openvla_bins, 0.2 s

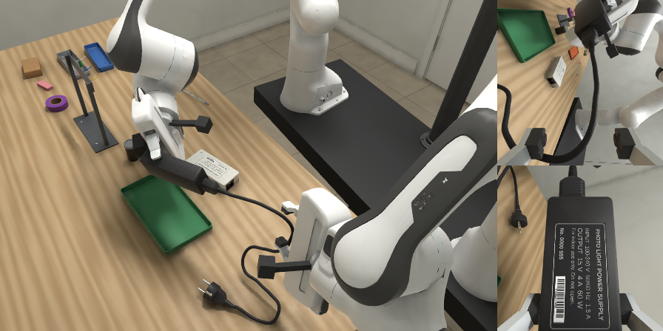R -164 -2 838, 21 81 -55, -20 -51 -84, 57. L 63 105 745, -58 -44 69, 12 -88 -46, 60. Camera 795, 1 -70 -72

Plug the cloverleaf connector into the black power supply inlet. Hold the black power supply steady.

106 139 132 156 173 116 150 129 129 126 125 128 126 192
